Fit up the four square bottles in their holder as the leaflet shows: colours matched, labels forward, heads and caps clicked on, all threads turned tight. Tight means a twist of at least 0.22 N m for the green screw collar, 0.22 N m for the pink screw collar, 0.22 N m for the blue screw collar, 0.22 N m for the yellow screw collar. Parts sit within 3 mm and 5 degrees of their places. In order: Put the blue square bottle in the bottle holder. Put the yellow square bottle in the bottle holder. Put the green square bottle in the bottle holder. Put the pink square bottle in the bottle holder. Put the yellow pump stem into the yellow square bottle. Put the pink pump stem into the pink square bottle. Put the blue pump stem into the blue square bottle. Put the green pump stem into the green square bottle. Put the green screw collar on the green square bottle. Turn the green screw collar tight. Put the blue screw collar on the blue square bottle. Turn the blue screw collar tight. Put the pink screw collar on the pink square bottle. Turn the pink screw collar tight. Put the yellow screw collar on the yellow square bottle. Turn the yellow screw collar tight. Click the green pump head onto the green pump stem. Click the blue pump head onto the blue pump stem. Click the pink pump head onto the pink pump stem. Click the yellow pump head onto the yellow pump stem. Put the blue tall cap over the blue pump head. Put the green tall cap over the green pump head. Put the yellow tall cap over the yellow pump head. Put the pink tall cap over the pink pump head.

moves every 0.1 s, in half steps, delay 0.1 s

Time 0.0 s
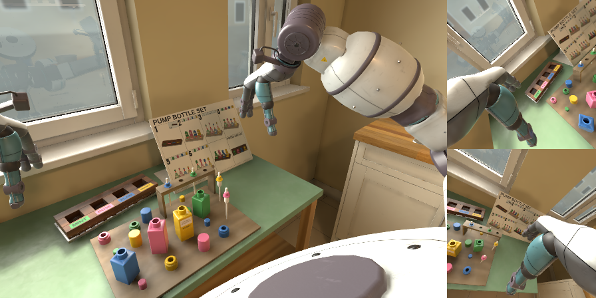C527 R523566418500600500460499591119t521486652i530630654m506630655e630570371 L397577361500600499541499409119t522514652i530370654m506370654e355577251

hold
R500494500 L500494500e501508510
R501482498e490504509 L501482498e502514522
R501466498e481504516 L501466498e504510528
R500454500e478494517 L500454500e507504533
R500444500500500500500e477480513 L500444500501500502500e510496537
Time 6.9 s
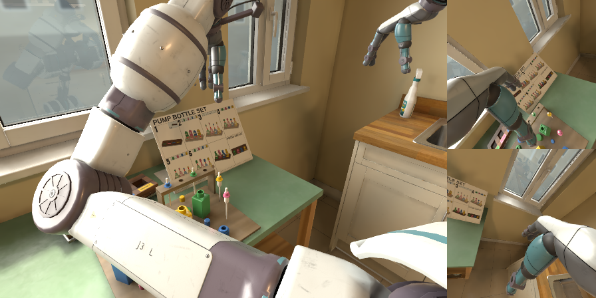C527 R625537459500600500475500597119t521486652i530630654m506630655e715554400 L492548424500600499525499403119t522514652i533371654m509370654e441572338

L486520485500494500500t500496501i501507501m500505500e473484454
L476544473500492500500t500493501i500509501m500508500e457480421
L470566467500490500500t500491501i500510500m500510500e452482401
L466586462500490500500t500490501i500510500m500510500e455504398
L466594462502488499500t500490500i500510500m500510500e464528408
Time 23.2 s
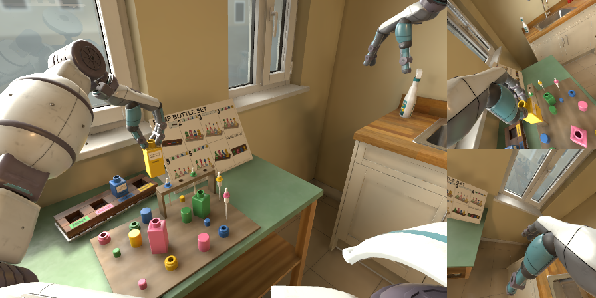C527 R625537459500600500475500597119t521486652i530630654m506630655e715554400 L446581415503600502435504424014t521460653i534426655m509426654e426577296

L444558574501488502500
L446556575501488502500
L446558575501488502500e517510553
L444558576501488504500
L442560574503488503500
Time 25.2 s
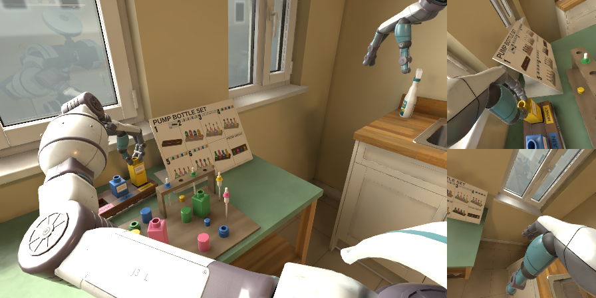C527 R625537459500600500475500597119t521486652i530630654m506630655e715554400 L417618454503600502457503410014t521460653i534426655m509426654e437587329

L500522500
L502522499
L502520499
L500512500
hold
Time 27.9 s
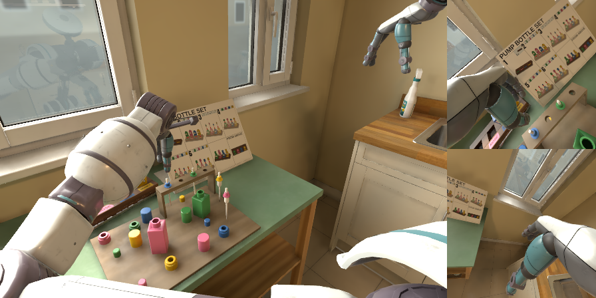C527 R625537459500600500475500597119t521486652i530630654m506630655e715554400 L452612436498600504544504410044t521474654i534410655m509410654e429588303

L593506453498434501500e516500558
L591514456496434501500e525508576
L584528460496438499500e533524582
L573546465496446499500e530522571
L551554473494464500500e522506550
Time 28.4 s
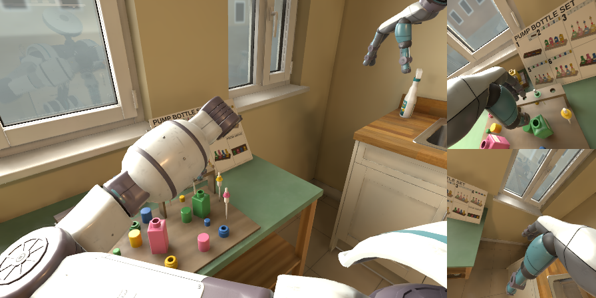C527 R625537459500600500475500597119t521486652i530630654m506630655e715554400 L474616424496600503586505449044t522474654i534410655m509410654e433591316

L525550487494482502500e509490525
L507534496e503488510
L502518499e502492506
hold
hold
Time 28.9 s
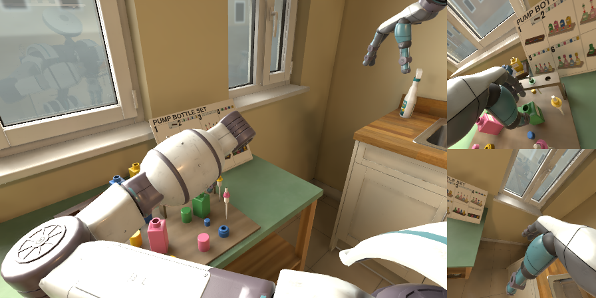C527 R625537459500600500475500597119t521486652i530630654m506630655e715554400 L479624421495600501591505460044t522474654i534410655m509410654e435590322

L500502500t500498500i499501500
L497514497499500498500t500494500i499505500m500503500
L496528495t500493500i500506500m500504500
L497532497t500494500i500506500m500504501
L500526500t500495500i500506500m500504501
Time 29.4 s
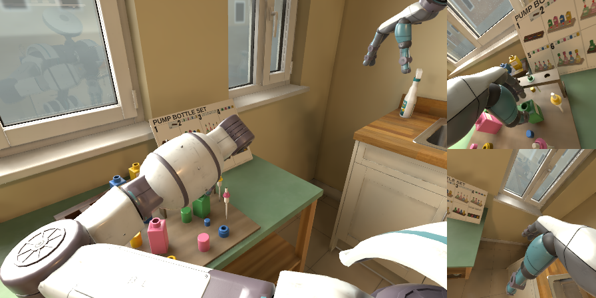C527 R625537459500600500475500597119t521486652i530630654m506630655e715554400 L479628420496600500591504460034t522468654i534415655m509413654e435591321

L500514500t500496500i500506500m500505500
Lt500496500i500506500m500506500
L500500500t500495500i500506500m500506500
Lt499495500i500506500m500506500
Lt500500499i500500499m500506499
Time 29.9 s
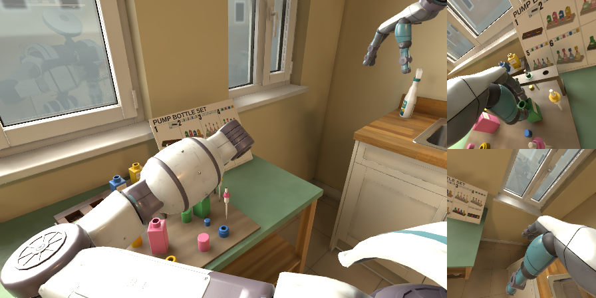C527 R625537459500600500475500597119t521486652i530630654m506630655e715554400 L479631420496600500591504459020t522462654i534423655m509421655e435593320

Lm500506499
Lm500505499
Lt500499500i500501500m500499500
Lt500491498i499504499m500501499
Lt501485497i499506499m500504498
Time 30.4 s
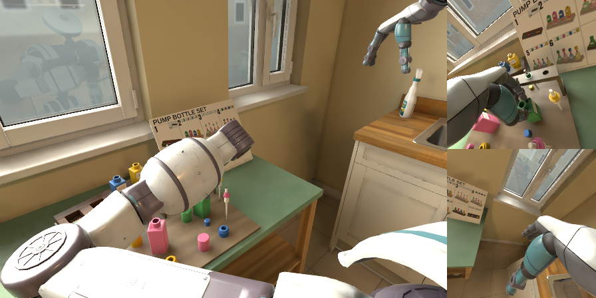C527 R625537459500600500475500597119t521486652i530630654m506630655e715554400 L479631420496600500591504459018t522463653i534423654m509426654e435593320

Lt501487497
L500498500t501489497i499506498m500505498
L500496500i499507498m500506498
L500490500
L500478500
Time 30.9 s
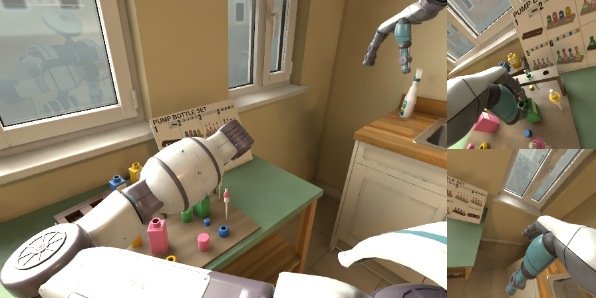C527 R625537459500600500475500597119t521486652i530630654m506630655e715554400 L479630420496600500591504459015t521460653i534424654m509426654e435593320

L500462500e497478505
L498438501e494444508
L496416499500502500500t502487496m499506497e488416501
L489398499500504500500t502486496i499507498m499507497e489420497
L482392497499508498500t502484495i499508497
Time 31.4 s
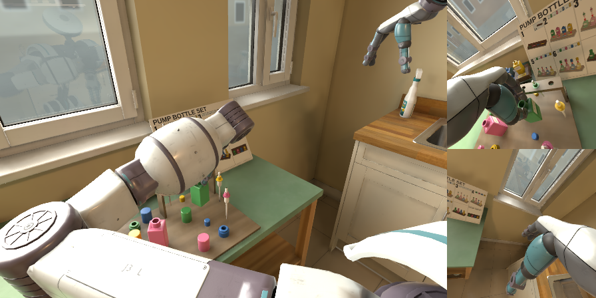C527 R625537459500600500475500597119t521486652i530630654m506630655e715554400 L478616421495600501591504459014t521460653i534424654m509427654e433582321

L472392495499514498500i498509497
L457396495500522500500
L431412492500532500500
L410434490500544500500
L390470485500552500500
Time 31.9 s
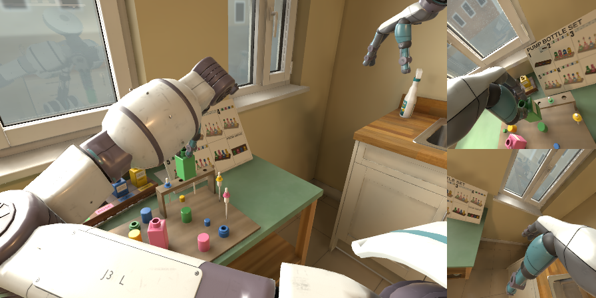C527 R625537460500600500475500597119t521486652i530630654m506630655e715554400 L467590419496600500581503441014t521460653i534424654m508428654e430571314

L379504484501558498500
L373530484501560498500
L373540485502562499500
L376546487504560499500
L378546486503560497500e497494428
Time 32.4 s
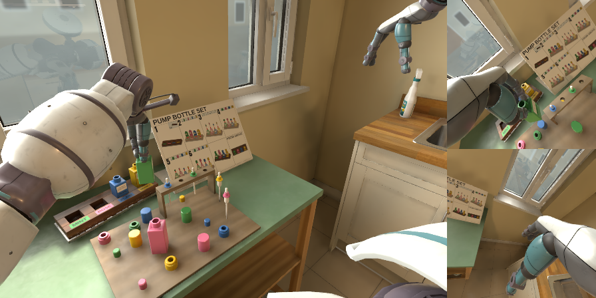C527 R624537459500600500475500597119t521486652i530630654m506630655e715554400 L436593415497600501540502408014t521460653i534424654m508428654e424572285

L377544484501558498500
L378542486502558499500
L382546487502556499500
L382546487502556499500
L387544488502554499500
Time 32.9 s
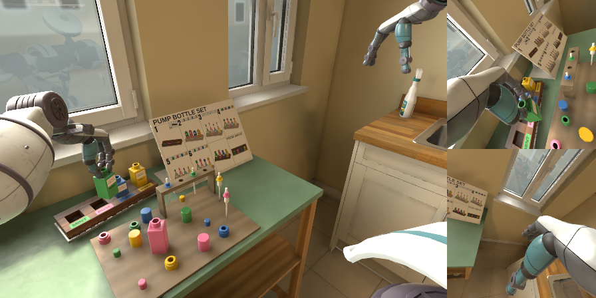C527 R625537459500600500475500597119t521486652i530630654m506630655e715554400 L406605411500600502489502401014t521460653i534424654m508428654e424572276

L391542489500554500500
L402542490498548501500
L415542493498542501500e515508600
L441540496499530502500
L468534496499518502500
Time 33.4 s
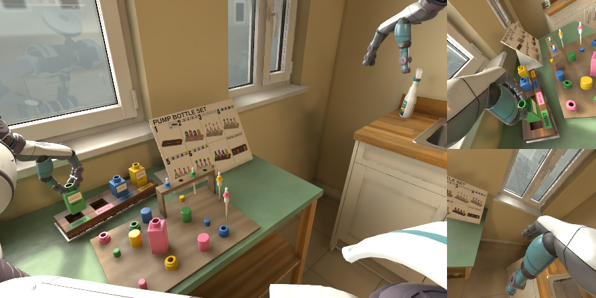C527 R624537459500600500475500597119t521486652i530630654m506630655e715554400 L380615409504600503448505415014t521460653i534424654m508428654e426577296

L489524497497508503500
hold
hold
hold
L499506502500490500500
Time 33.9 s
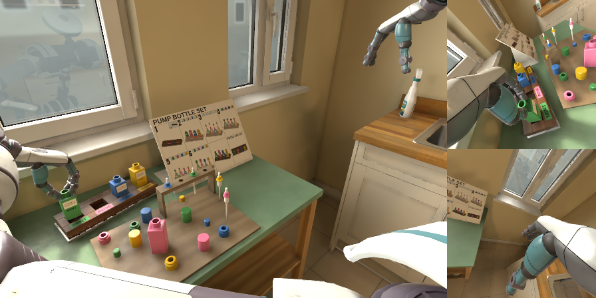C527 R625537459500600500475500597119t521486652i530630654m506630655e715554400 L378619408503600502443503418014t521460653i534424654m508428654e427578303

L497512503501480498500
L496516501501484498500
L498518501
L500520500
L500522500
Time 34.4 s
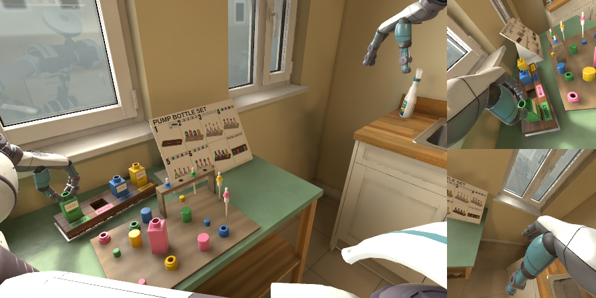C527 R625537459500600500475500597119t521486652i530630654m506630655e715554400 L377623409504600503451504413014t521460652i534424654m508428654e427580299

L500524500
L500522500
L500512500
hold
hold
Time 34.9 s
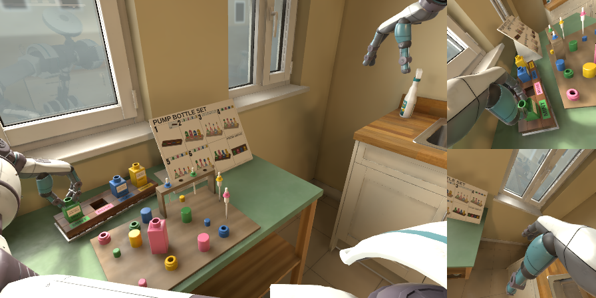C527 R625537459500600500475500597119t521486652i530630654m506630655e715554400 L377628409504600503451505413014t521460652i534424654m508428654e427581299

L500500500500502500500t501489497i499508498m500504498
L500500500500504500500t500496499i500503499m500501499
Lt500501500i500499500m500499500
hold
L498500501t500501500i499499500m500499500
L498498501m500499500
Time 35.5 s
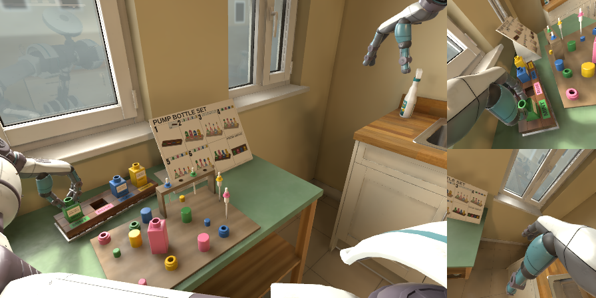C527 R625537459500600500475500597119t521486652i530630654m506630655e715554400 L377628409504600503450505414017t521462653i534422655m508426654e427582300

L500494500t500503500i500497500m500497500
L500488500t500507500i500493500m500490500
L504478499501494502500t500511500i500490500m500487500
L512472497501488502500t500510500i500491500m501488500
L530472488500472500500t500505501i500495500
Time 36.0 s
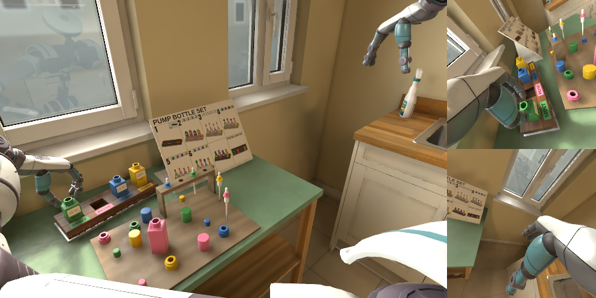C527 R625537459500600500475500597119t521486652i530630654m506630655e715554400 L378625409503600503452504412036t521471653i533413655m508415654e427581299

L551478482500458500500m500497501
L566482475500448500500
L574486473502442499500
L576490475504440499500
L577496477502442499500
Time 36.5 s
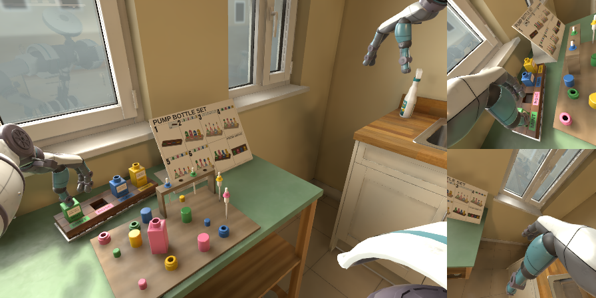C527 R625537459500600500475500597119t521486652i530630654m506630655e715554400 L392620404500600503493503400043t521474654i534410655m509410655e424576273

L575496477502444499500
L571498478502444499500
L570496476502442499500
L575496477499440498500
L578494476499438498500
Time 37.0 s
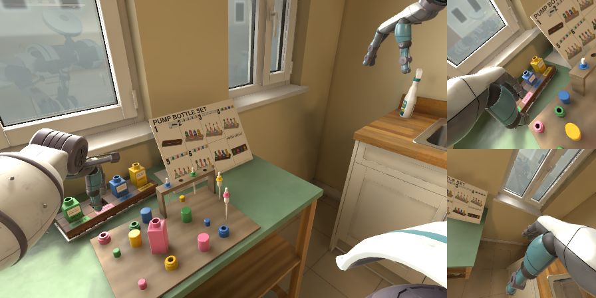C527 R625537459500600500475500597119t521486652i530630654m506630655e715554400 L410619398498600504544504410043t521474654i534410655m509410655e426569257

L580494476498436501500
L580494476498434501500
L578496476498434501500e491518558
L578498476498434501500
L581496477496434499500
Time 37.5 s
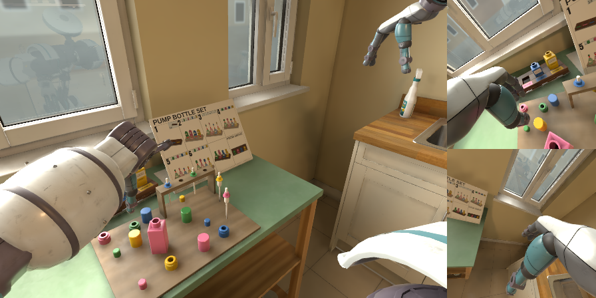C527 R625537459500600500475500597119t521486652i530630654m506630655e715554400 L431617391496600503586505449043t521474654i534410655m509410655e425571262

L577500477496436499500
L554500485494454500500
L531502491494474500500
L517502495496486499500
L515504496496488499500e501494527
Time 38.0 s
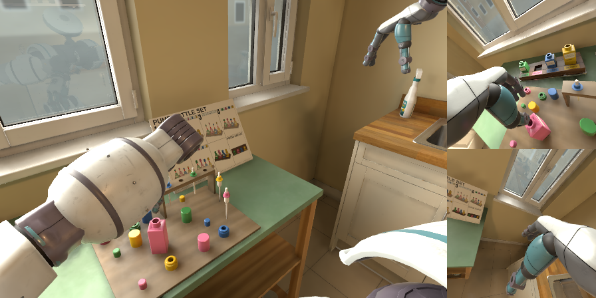C527 R625537460500600500475500597119t521486652i530630654m506630655e715554400 L445617387495600501599505487043t521474654i534410655m509410655e424577279

L517504495498488499500e500480521
L518502497498488499500e499476517
L518502497498488499500e499470517
L515502496498488501500e502460520
L514508492500486500500e503462518
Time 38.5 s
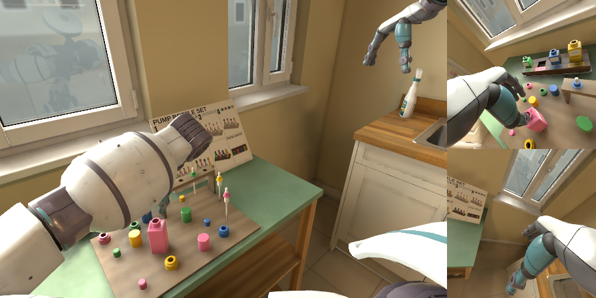C527 R625537459500600500475500597119t521486652i530630654m506630655e715554400 L449617386495600499600505498043t521474654i534410655m509410655e424572284

L517516493500484500500e501468518
L513520494499488498500e503480518
L506512498
hold
hold
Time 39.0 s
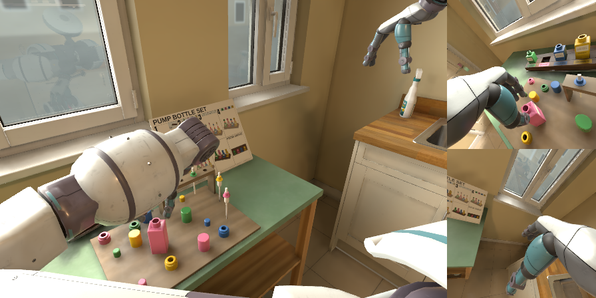C527 R625537459500600500475500597119t521486652i530630654m506630655e715554400 L452620384496600499600505507043t521474654i534410655m509410655e425566288

hold
L501514498498498501500t500494500i500504500m501504500
L501526498t500492500i500505500m501506500
L501532498i500505500m500506500
L499526498t500494500i500505500m500506500
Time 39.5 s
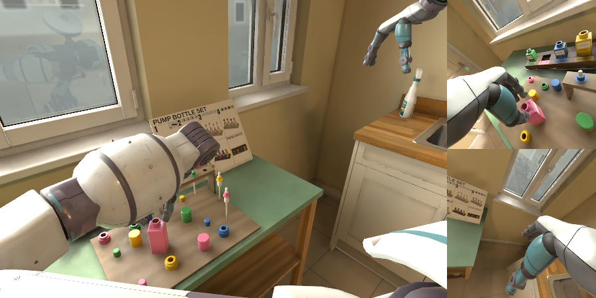C527 R625537459500600500475500597119t521486652i530630654m506630655e715554400 L452624384495600498600505508033t521468654i534414655m509415655e425567288

L499516498t500495500i500505500m500506500
Lt500494500i500505500m500506500
Lt500494500i500505500m500506500
Lt500494500i500505500m500506500
Lt500499500i500501500m500506500
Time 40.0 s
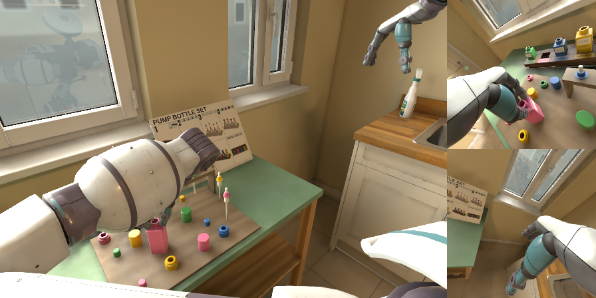C527 R625537459500600500475500597119t521486652i530630654m506630655e715554400 L452626384495600498600505508018t521460654i534421655m509424655e425568288

Lt501496498i500502499m500501499
Lt501489497i499505499m500503498
Lt502483495i499508498m499505497
Lt502482495i499509498m499507497
Li499509497
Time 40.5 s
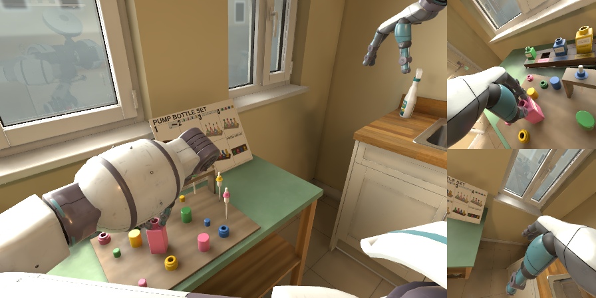C527 R625537459500600500475500597119t521486652i530630654m506630655e715554400 L452626384495600498600505508014t521458653i534422655m509426654e425568288

Lt502483495i498510497
hold
L500496500t502482494m500507497
L500490500
L500474500
L497458503501504502500t502481494i498511497
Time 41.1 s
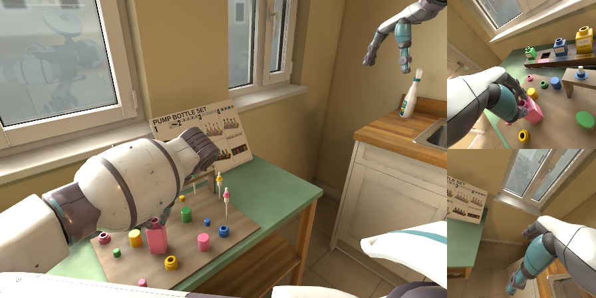C527 R625537459500600500475500597119t521486652i530630654m506630655e715554400 L452626384495600498600505508013t521458653i534422655m509427654e425567288

L484436511500520500500
L468426519500536500500e496478462
L452436528500550500500
L443456535500562500500
L440478538500568500500
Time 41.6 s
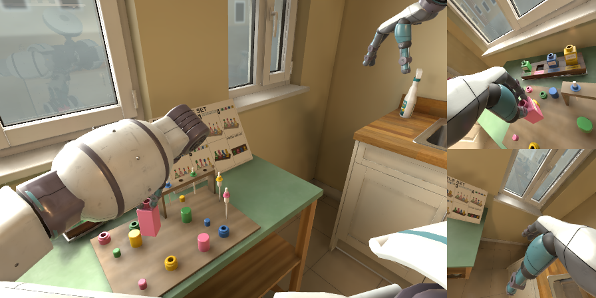C527 R625537459500600500475500597119t521486652i530630654m506630655e715554401 L446611388495600498599505485013t521458653i534422655m509427654e424564281

L438488538502568499500
L438496538502568499500
L438502538504568499500
L438504538504568499500
L438504538504568499500
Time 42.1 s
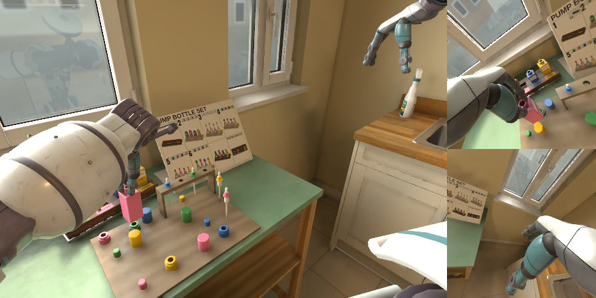C527 R625537459500600500475500597119t521486652i530630654m506630655e715554400 L431608398496600499573503431013t521458653i534422655m509427654e424566267

L438504538503568497500
L436506539503568497500
L438504540504566499500e496496524
L440504539502564499500e497492540
L440504539502564499500e495490557
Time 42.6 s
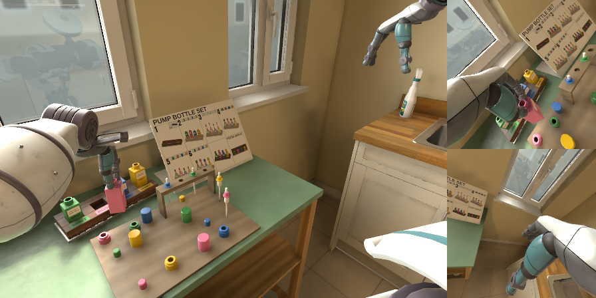C527 R625537459500600500475500597119t521486652i530630654m506630655e715554400 L415609408498600501520502402013t521458653i534422655m509427654e424567267

L440506538501564498500
L438504540501564498500
L438508540500566500500
L442510539501562502500
L449514535498558501500
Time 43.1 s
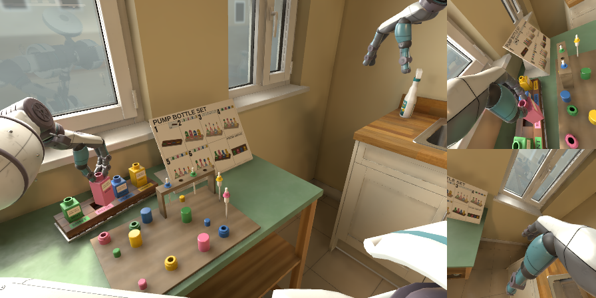C527 R625537459500600500475500597119t521486652i530630654m506630655e715554400 L399610417501600502463503407013t521458653i534422655m509427654e425566289

L464520527498544501500
L478524519499530502500
L487522506499514502500
hold
hold
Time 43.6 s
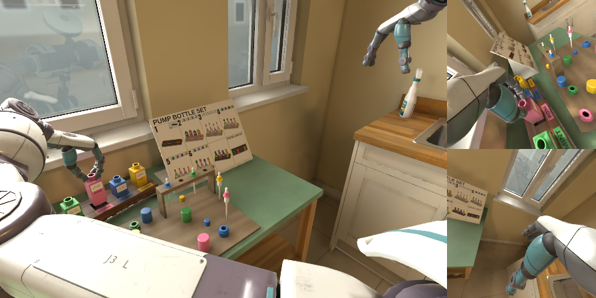C527 R625537460500600500475500597119t521486652i530630654m506630655e715554400 L391615424503600503433504426013t521458653i534422655m509427654e430567313

L502498499499500502500
hold
L501500502
L497504503498498499500
L493510504496498495500
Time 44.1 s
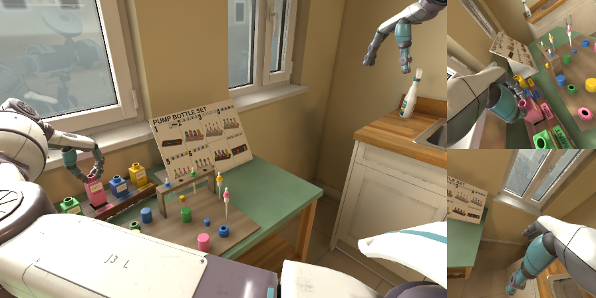C527 R625537459500600500475500597119t521486652i530630654m506630655e715554400 L391615423502600502433503426013t521458653i534422655m509427654e430567314

L495516504e507498519
L497520503499498498500
L498520501
L499520498
L499522498t503482494i498512496m500506498
